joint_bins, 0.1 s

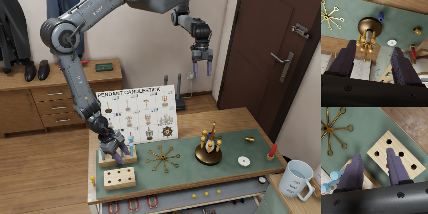R joints -45 69 -37 86 15 6 -110, 113 -503 157, 42 16 -89, 9 -99 -13, 41. L joints -19 19 -42 129 -11 -79 8, 254 6 354, 27 -31 -91, 75 66 0, 60. Torso joints 771. Base. Camera 592 -1057 1016, -37 69 -63, 87 49 2

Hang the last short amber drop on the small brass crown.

120 129 128 123 133 126 136 111 128 128 128 128 128 128 128 163 128 128 128 128
